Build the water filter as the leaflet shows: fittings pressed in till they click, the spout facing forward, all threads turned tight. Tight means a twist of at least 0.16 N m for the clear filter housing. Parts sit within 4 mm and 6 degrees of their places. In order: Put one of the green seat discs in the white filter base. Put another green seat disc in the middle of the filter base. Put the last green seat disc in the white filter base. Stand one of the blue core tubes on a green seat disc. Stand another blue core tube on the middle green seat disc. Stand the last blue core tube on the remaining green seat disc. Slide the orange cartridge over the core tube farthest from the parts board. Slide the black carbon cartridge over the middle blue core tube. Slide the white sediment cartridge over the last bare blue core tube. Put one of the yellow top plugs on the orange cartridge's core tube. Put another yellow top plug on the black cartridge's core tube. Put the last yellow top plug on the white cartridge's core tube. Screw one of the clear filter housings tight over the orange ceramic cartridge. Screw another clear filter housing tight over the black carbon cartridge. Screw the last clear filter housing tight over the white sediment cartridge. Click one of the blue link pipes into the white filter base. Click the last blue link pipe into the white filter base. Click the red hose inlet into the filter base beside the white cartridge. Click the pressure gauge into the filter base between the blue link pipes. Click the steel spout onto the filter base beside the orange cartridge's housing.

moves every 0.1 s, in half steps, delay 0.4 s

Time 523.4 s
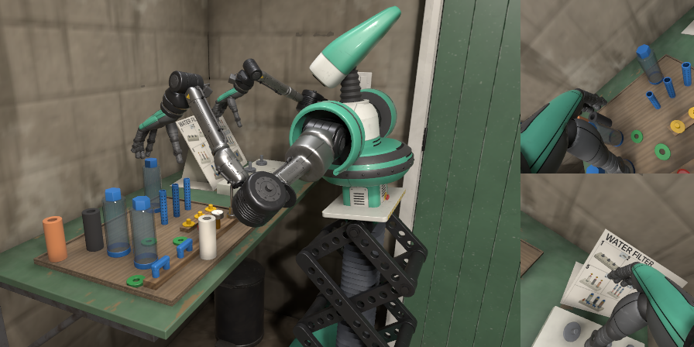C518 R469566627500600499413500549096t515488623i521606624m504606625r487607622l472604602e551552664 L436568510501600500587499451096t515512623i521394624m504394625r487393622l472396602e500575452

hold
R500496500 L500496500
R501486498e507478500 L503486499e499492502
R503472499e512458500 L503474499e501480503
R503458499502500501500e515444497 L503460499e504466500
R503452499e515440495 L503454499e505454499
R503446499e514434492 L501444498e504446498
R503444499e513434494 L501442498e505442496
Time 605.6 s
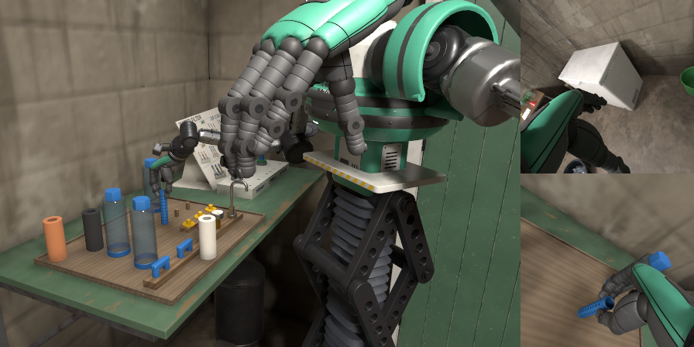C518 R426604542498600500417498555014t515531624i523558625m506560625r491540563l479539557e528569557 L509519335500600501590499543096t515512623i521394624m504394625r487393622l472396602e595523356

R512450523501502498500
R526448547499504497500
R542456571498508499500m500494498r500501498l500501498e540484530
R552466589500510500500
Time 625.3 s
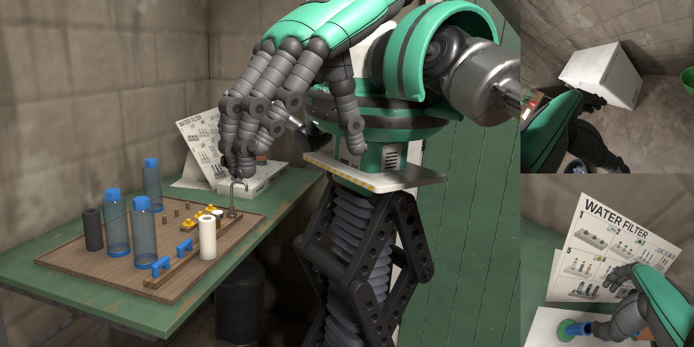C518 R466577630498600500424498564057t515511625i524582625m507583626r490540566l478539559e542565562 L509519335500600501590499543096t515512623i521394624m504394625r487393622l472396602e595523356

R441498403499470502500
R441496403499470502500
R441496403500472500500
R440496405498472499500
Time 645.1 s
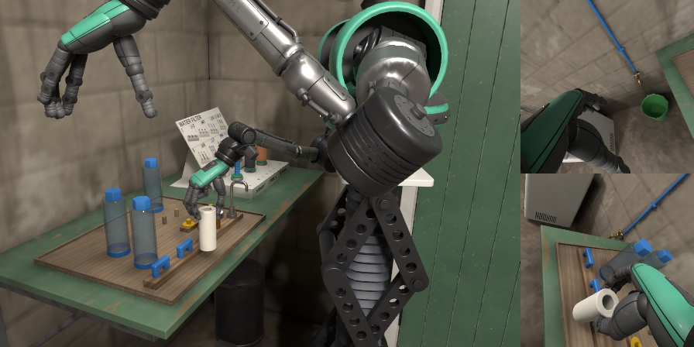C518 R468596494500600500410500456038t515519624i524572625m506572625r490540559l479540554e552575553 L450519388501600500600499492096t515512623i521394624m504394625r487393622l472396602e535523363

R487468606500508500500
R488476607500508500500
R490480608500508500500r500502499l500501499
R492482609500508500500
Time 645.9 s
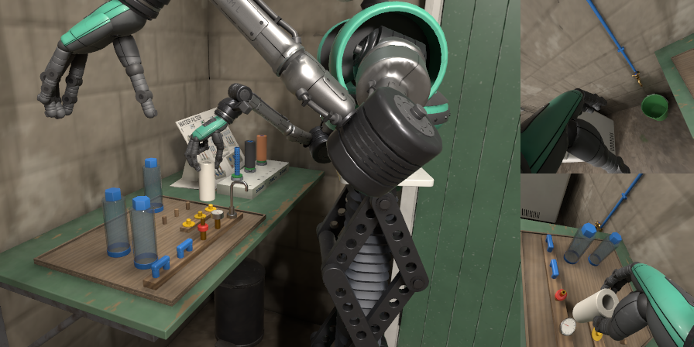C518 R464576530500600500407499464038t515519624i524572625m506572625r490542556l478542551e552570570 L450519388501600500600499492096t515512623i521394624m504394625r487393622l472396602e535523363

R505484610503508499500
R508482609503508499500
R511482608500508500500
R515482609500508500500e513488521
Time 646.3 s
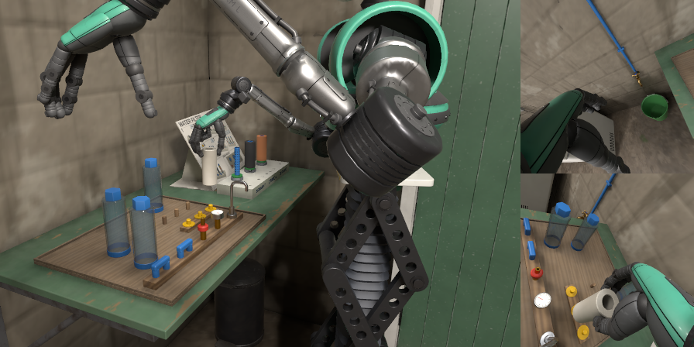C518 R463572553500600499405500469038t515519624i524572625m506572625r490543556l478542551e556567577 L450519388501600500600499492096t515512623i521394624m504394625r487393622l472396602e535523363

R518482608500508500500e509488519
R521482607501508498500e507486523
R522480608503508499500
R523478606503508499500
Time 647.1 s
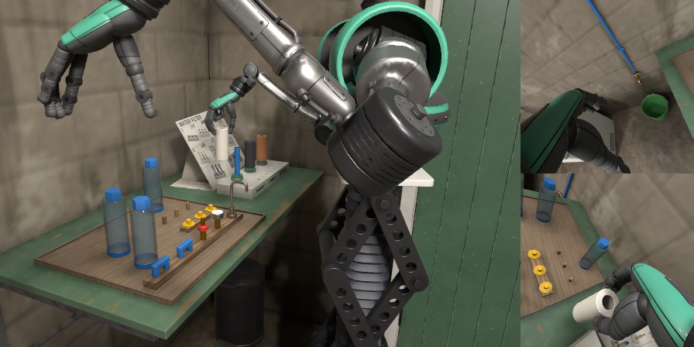C518 R469564597500600501402500479038t515519624i524572625m506572625r490543556l478542551e561560588 L450519388501600500600499492096t515512623i521394624m504394625r487393622l472396602e535523363

R525496584503506499500
R519508562502504501500
R512514539
R505512519501502498500
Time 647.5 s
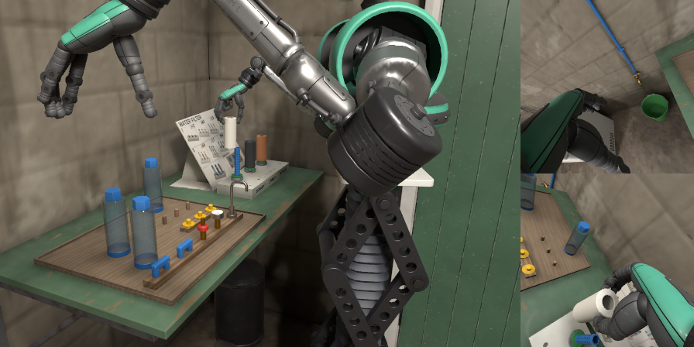C518 R475558619499600500401499485038t515519624i524572625m506572625r490543556l478542551e561555593 L450519388501600500600499492096t515512623i521394624m504394625r487393622l472396602e535523363

hold
hold
hold
hold
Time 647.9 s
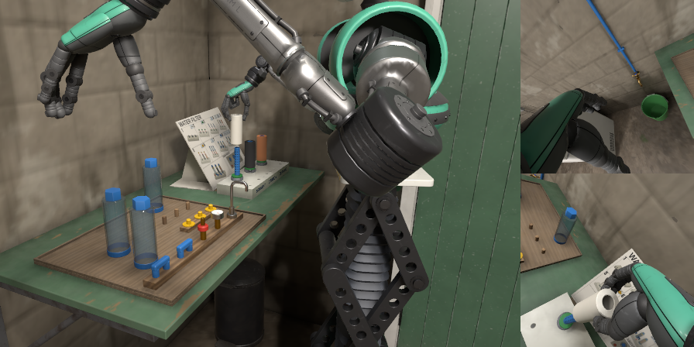C518 R478560631499600500401499487038t515519624i524572625m506572625r490543556l478542551e561553595 L450519388501600500600499492096t515512623i521394624m504394625r487393622l472396602e535523363

R501508498
R499516497
R499520497
R500522500
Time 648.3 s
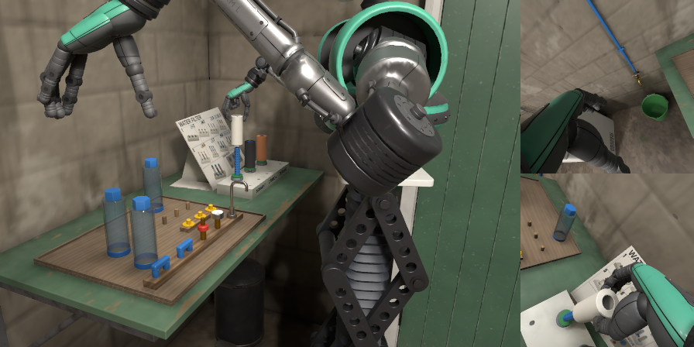C518 R478560631500600501401500488038t515519624i524572625m506572625r490543556l478542551e561553595 L450519388501600500600499492096t515512623i521394624m504394625r487393622l472396602e535523363

R500528500
R500536500
R500548500
R500558500
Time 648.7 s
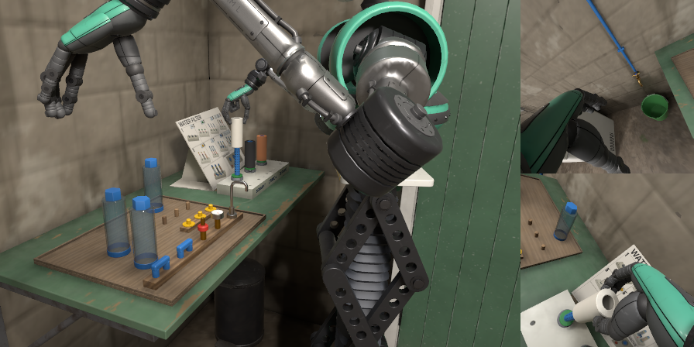C518 R478563631500600501401500488038t515519624i524572625m506572625r490543556l478542551e562555594 L450519388501600500600499492096t515512623i521394624m504394625r487393622l472396602e535523363

R500568500
R500572500
R500566500t502515497
R502554501501500498500
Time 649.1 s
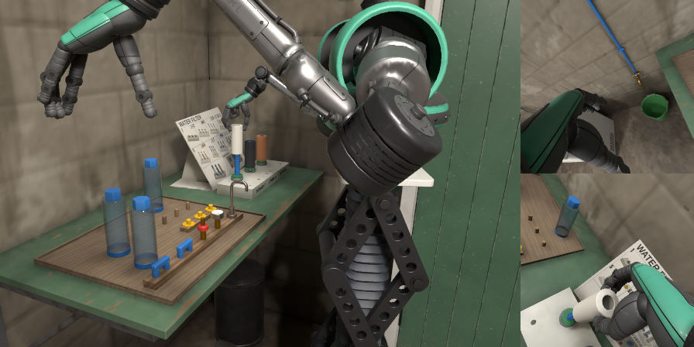C518 R478572631500600501401500488038t515519624i524572625m506572625r490543556l478542551e564558591 L450519388501600500600499492096t515512623i521394624m504394625r487393622l472396602e535523363

R501540498
R501526498
R500512500
hold
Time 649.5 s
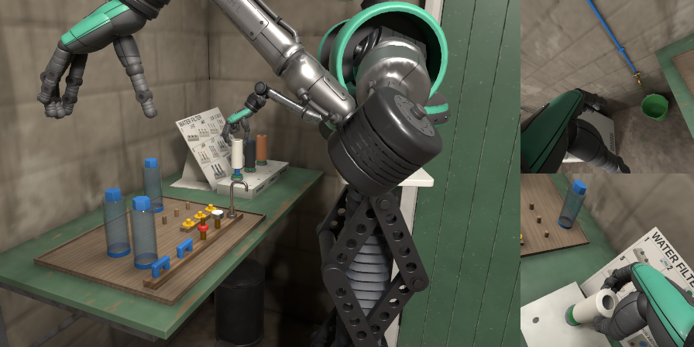C518 R477586631500600500401500488038t516519624i524572625m506572625r490543556l478542551e565561587 L450519388501600500600499492096t515512623i521394624m504394625r487393622l472396602e535523363

hold
hold
Rt501511499i499494499m500495499
R500498500t500504500i500498500m500498500
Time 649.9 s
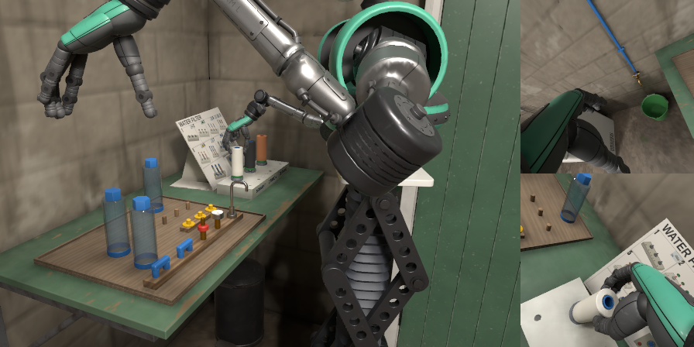C518 R478590631500600501401500488038t516519624i524572626m506572625r490543556l478542551e565561586 L450519388501600500600499492096t515512623i521394624m504394625r487393622l472396602e535523363

Rt500499500i500501500m500501500
R500498500t500499500
R500490500t500499500i500502500m500502500
R500478500t500498500i500503500m500503500
R499466502t500495500i500506500m500506500r500499501l500499501
R499460495t499504500i500496500m500497500r500497510l501497509
R492466470500506500500t499506500
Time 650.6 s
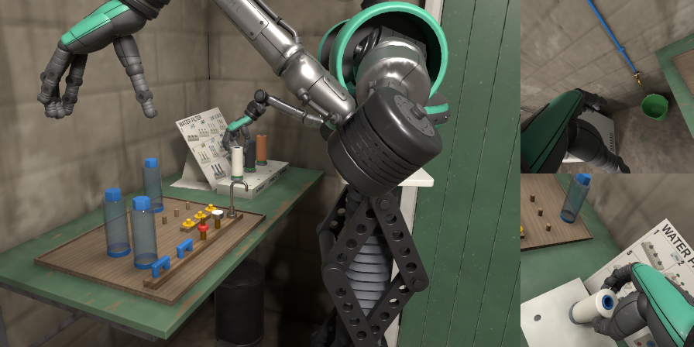C518 R478590631500600501401501488042t516517625i524574626m506573625r490543556l478542551e565561586 L450519388501600500600499492096t515512623i521394624m504394625r487393622l472396602e535523363

R484480440500514500500m500495500r500499508e504522470
R478504415500518500500t500506500i500495500m500495500
R476524402499522502500t500505500
R476538398499522502500t500505500
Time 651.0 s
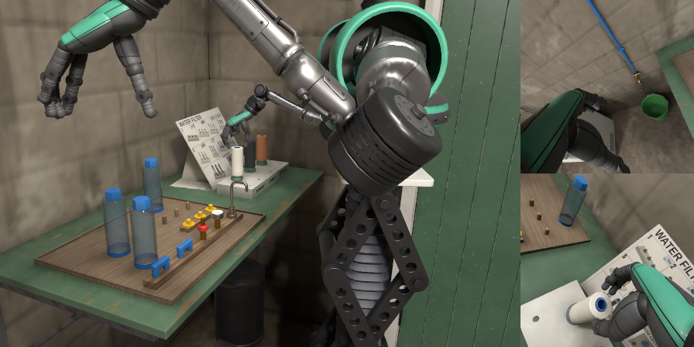C518 R477583630500600501401500488044t515516625i524575626m506575625r490540561l478540556e565560587 L450519388501600500600499492096t515512623i521394624m504394625r487393622l472396602e535523363

R475542400500522500500t500505499i500497499m500498499l500500499
R474544401500522500500t500502500i500500499m500499500l501500500
R474544401500522500500l501500500
R474544401500520500500t500499500i500501500l500500501
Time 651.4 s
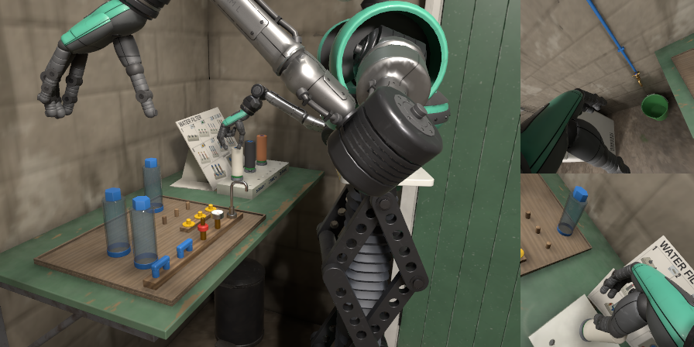C518 R473586612500600500400500502030t515524625i524568626m506569625r490540566l479539560e568568576 L450519388501600500600499492096t515512623i521394624m504394625r487393622l472396602e535523363

R474542401500520500500e502518445
R474544401499522502500e504512461
R474548406501522503500e503506479
R479554418502518501500l500500499e500504484
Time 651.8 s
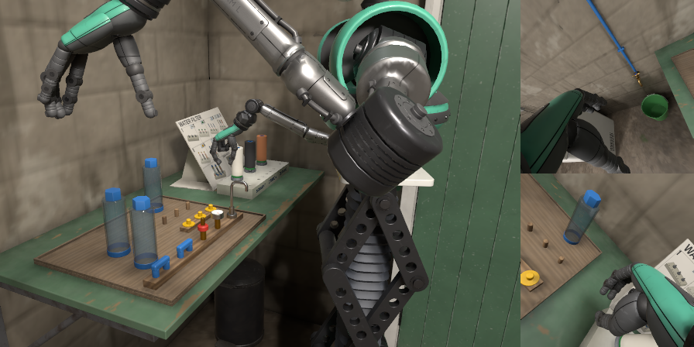C518 R468595592499600500402499518026t515526625i524568625m506568625r490540566l479539560e568573563 L450519388501600500600499492096t515512623i521394624m504394625r487393622l472396602e535523363

R484554433500514500500e496502491
R488548453499510502500e497502494
R493536473499506502500e498500503
R498518487e499498506
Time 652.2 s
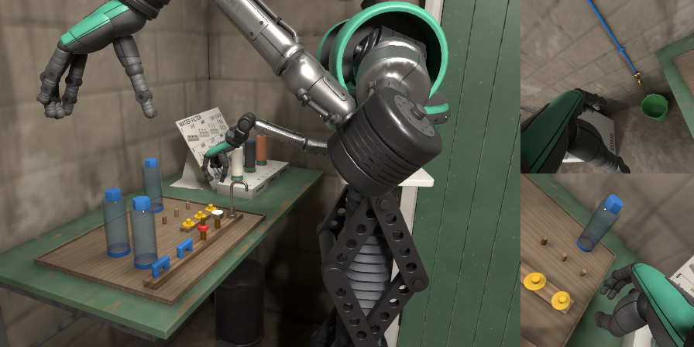C518 R462605572499600500406499533027t515526624i524568625m506568625r490540566l479539560e569575557 L450519388501600500600499492096t515512623i521394624m504394625r487393622l472396602e535523363

R499506497
R500500500500500500500
hold
hold
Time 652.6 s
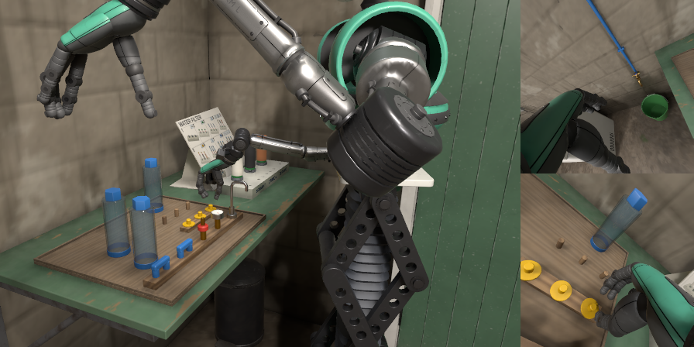C518 R460614564498600500408498540027t515526624i524568625m506568625r490540566l478539559e568575557 L450519388501600500600499492096t515512623i521394624m504394625r487393622l472396602e535523363

R500514500
R502530501t500502500i500499500m500497500
R503534499t500504500i500496500m500495500
R501524498t500504500
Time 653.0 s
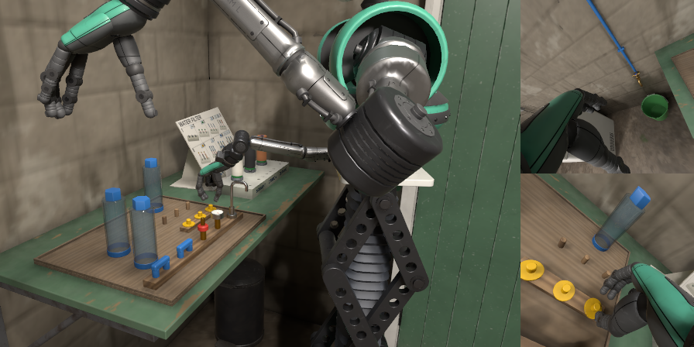C518 R460614564498600500408498540027t515526624i524568625m506568625r490540566l478539559e568575557 L450519388501600500600499492096t515512623i521394624m504394625r487393622l472396602e535523363

R500514500t500504500i500496500m500495500
Rt500504500i500496500m500495500
Ri500496500m500495500
Rt500504500i500496500m500495500
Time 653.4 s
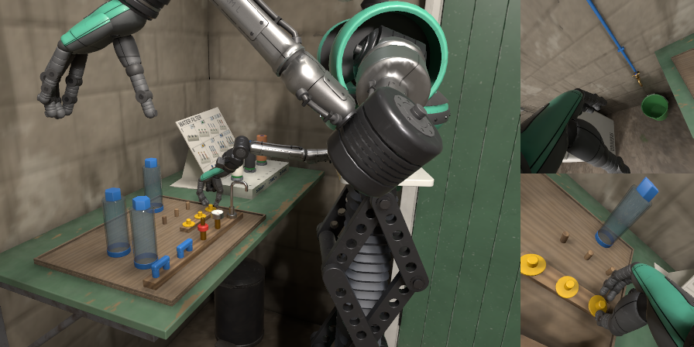C518 R460620564498600500408498540020t515529624i524565625m506564625r490540566l478539559e569575556 L450519388501600500600499492096t515512623i521394624m504394625r487393622l472396602e535523363

Rt500504500i500496500m500495500
Rt500504500i500496500m500495500
Rt500499500i500496500m500500499
hold
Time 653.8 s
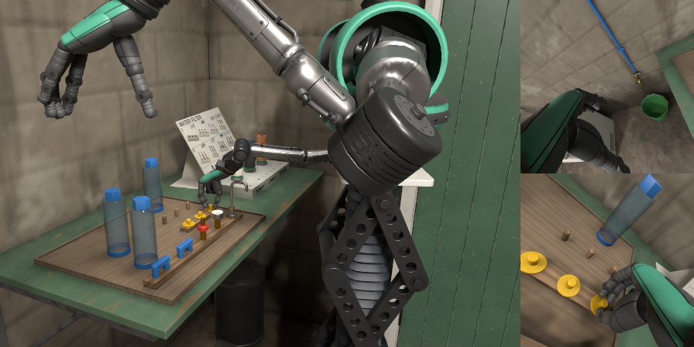C518 R460621564498600500408498540011t515533624i524560625m506558625r490540566l478539559e569575556 L450519388501600500600499492096t515512623i521394624m504394625r487393622l472396602e535523363

Rt500505498i499499499m500497498r500500499
Rt501511497i499498499m500494499r500500497l501500498
R500496500t500508498i499500499m500496499
R500484500i500498499r500500497l501500497
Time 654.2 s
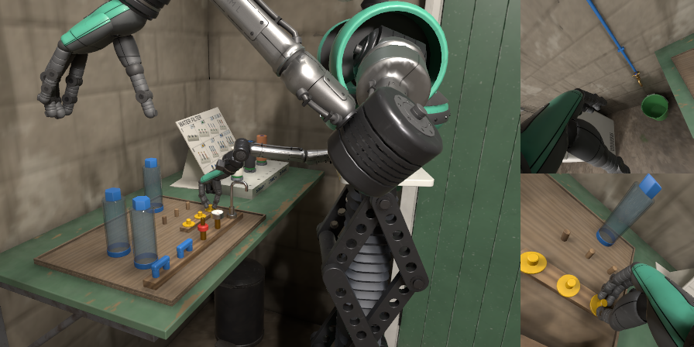C518 R460621564498600500408498540009t515533625i524557625m506556625r490540566l478539559e569575556 L450519388501600500600499492096t515512623i521394624m504394625r487393622l472396602e535523363

R502468504t500507498i499497499m500497498r500500497
R507450523500504500500i499496499m500496498r500500497l500500498
R515442546500506500500t500508498r500500497l500500498
R523440571500508500500m500495498r500500497l500501498
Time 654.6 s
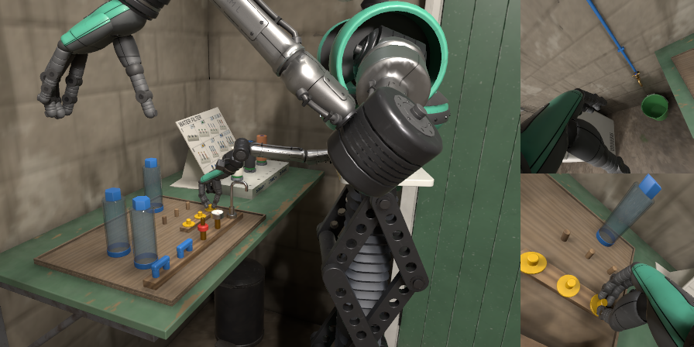C518 R460620564498600500408498540006t515535624i524558625m506555625r490540563l479539557e569575556 L450519388501600500600499492096t515512623i521394624m504394625r487393622l472396602e535523363

R529444589498510499500t500509497l501501498
R532446595498512499500i499496498r500501497l500501498
R532444595501512498500l500501498
R533442594501512498500
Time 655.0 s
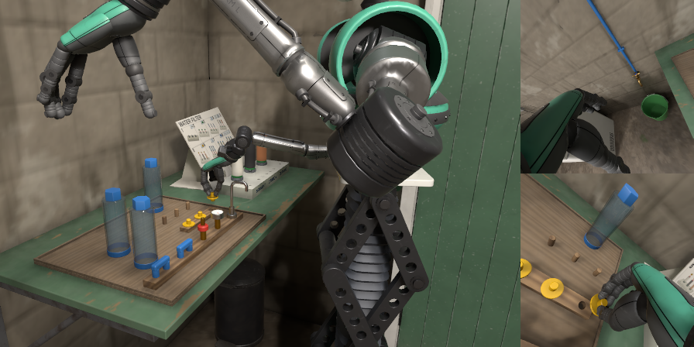C518 R463609572498600500410498543006t515536624i523558625m506555625r490540560l479539554e570574560 L450519388501600500600499492096t515512623i521394624m504394625r487393622l472396602e535523363

R531440593500512500500
R531440593500512500500r499501499l500501499
R531440593500510500500
R530440594501510498500
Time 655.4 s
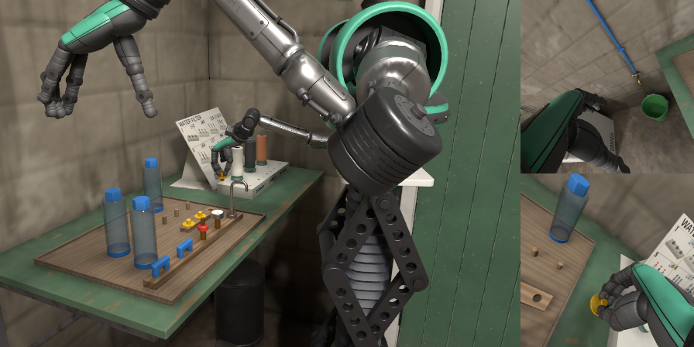C518 R470597591498600500414498550005t516536624i523558625m506555625r490541557l479541552e573571568 L450519388501600500600499492096t515512623i521394624m504394625r487393622l472396602e535523363

R530442594501512498500t500508498i500496499r500502499
R532450595500512500500
R535460599500512500500
R534474604503514499500
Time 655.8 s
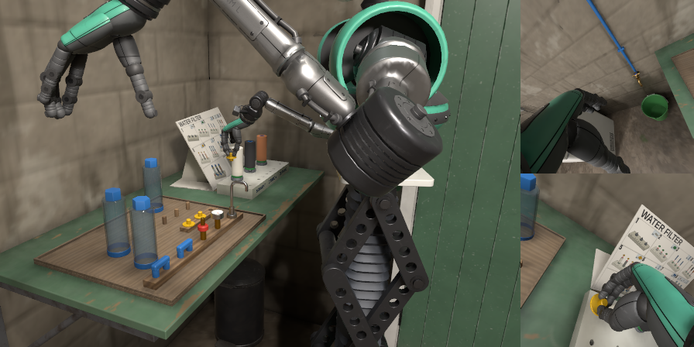C518 R476584610498600500418498557005t516536624i523558625m506555625r490542556l478542551e574567575 L450519388501600500600499492096t515512623i521394624m504394625r487393622l472396602e535523363

R535486606503514499500t500510497i499495499m499494497
R537494607500514500500
R537498607500514500500
R537500607502514501500
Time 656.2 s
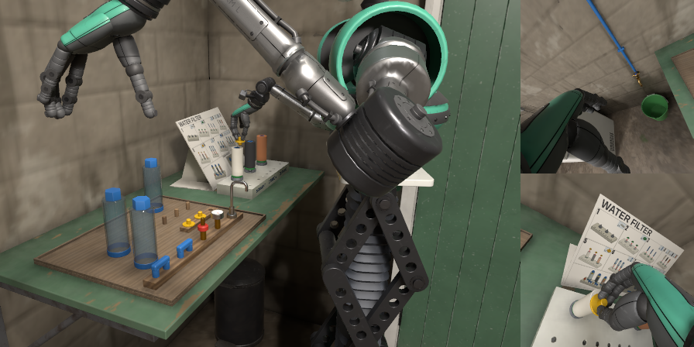C518 R483575631498600501423498564005t516536624i524557625m506555625r490543556l478542551e572564582 L450519388501600500600499492096t515512623i521394624m504394625r487393622l472396602e535523363

R537500607503512499500
R536498609503512499500
R537496607503514499500
R534500601502514501500
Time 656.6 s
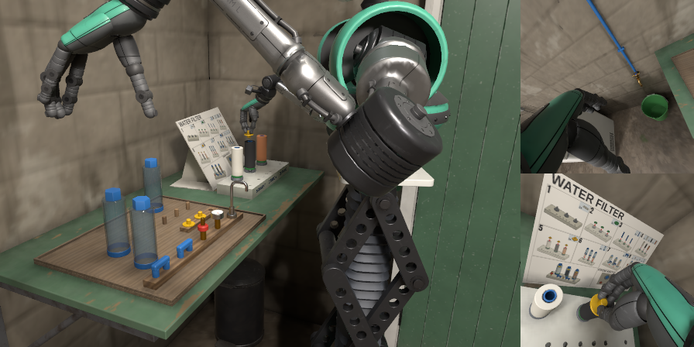C518 R490574653498600501430498571004t515536624i524557625m505554625r490543556l478542551e571559588 L450519388501600500600499492096t515512623i521394624m504394625r487393622l472396602e535523363

R529506589502512501500
R522514566503508499500
R515516541503506499500
R508512518
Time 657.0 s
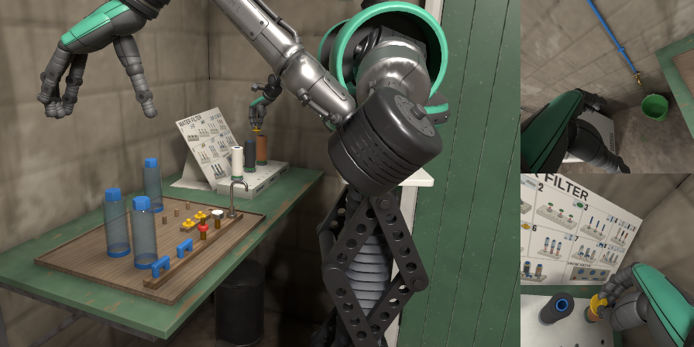C518 R498573676498600501437498577004t515536624i524557625m505554625r490543556l478542551e567552596 L450519388501600500600499492096t515512623i521394624m504394625r487393622l472396602e535523363

R501504505t500508498m500496498
Rt500506498i499496498
hold
hold
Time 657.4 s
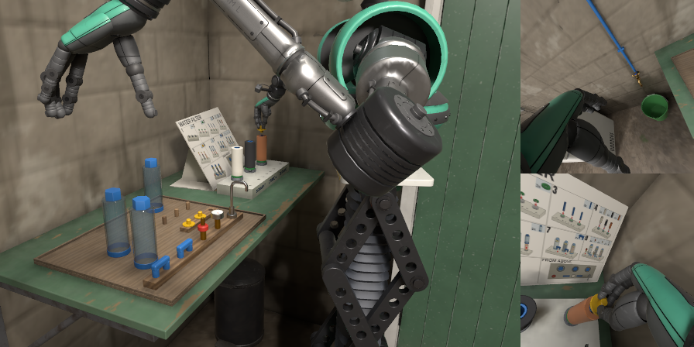C518 R501576686498600501440497580004t515536624i524557625m505554625r490543556l478542551e565549599 L450519388501600500600499492096t515512623i521394624m504394625r487393622l472396602e535523363

Ri499497499m500497499r500500501
R502504501
R502512501497500501500
R502518501496500502500
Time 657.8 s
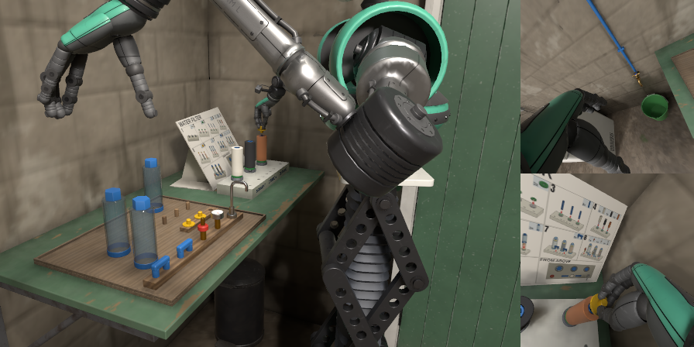C518 R501576686498600502440497580005t515535624i524557625m505553624r490543556l478542551e565549599 L450519388501600500600499492096t515512623i521394624m504394625r487393622l472396602e535523363

R502520501
R502520501
R500520500
R500516500
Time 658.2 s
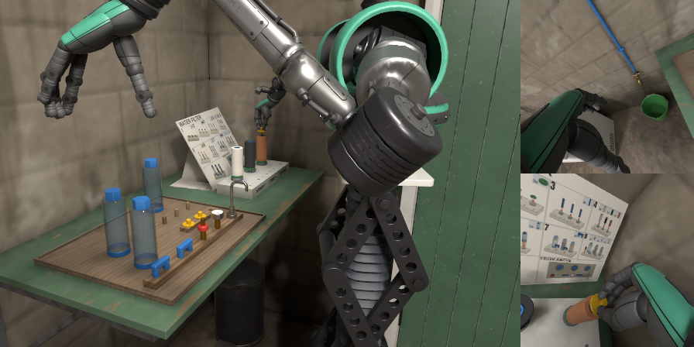C518 R501578686497600501440498580005t515536624i524558625m505554625r490543557l478542551e564549599 L450519388501600500600499492096t515512623i521394624m504394625r487393622l472396602e535523363

hold
R500502500
hold
hold
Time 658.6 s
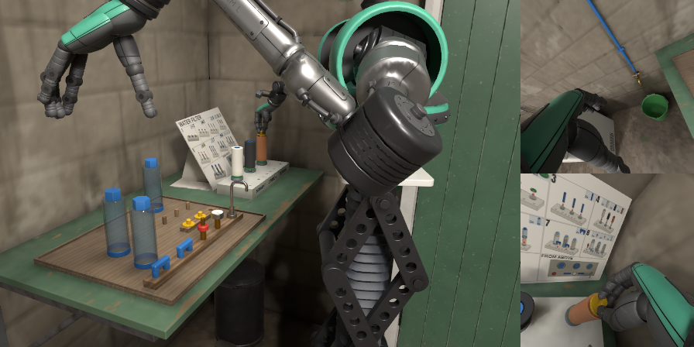C518 R501582687497600501440498580005t515535624i524558625m505554625r490543557l478542551e564550598 L450519388501600500600499492096t515512623i521394624m504394625r487393622l472396602e535523363

R500500500t500503499i500498499m500498499
Rt500499500i500499500m500499500
R499500502i500501500m500501500
R499496502t500499500i500502500m500502500
R500480500t500498500i500503500m500503500
R499462495t500501500i499500500m500501500
R489458468500498500500t500495500i500505500m500506500r500500501l500500501
R477466436500494500500t500493500i500507500m500511500r500500503l501498503
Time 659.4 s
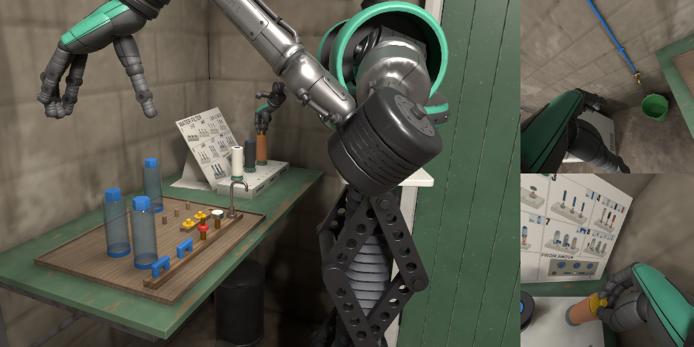C518 R501582687497600501440498580007t515534624i524558625m505554625r490543557l478542551e564550598 L450519388501600500600499492096t515512623i521394624m504394625r487393622l472396602e535523363

R470484408500492500500i500507500m500511500r500498506l500499503e525534469
R466500396500492500500r500499503l501498505e526538464
R462510392498492499500i500502500m501503500r500497504l500499503e521538461
R460512391498492499500r500498504e513534461
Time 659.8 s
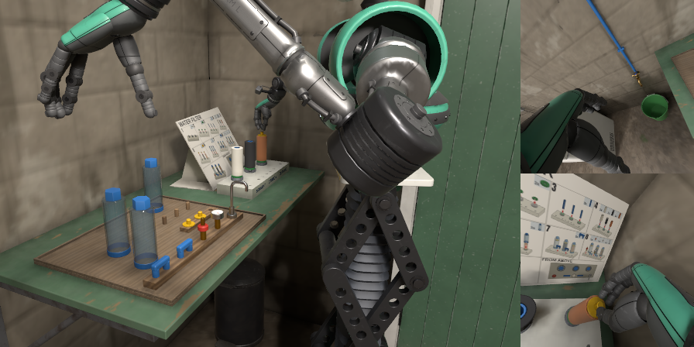C518 R500576684497600501440497580011t515533624i524560625m505557625r490543557l478542551e565550598 L450518388501600500600499492096t515512623i521394624m504394625r487393622l472396602e535523363

R462508392498492499500l500500502
R463508390498492499500
R461508389498492499500r500501501
R460506391499492502500l500500502
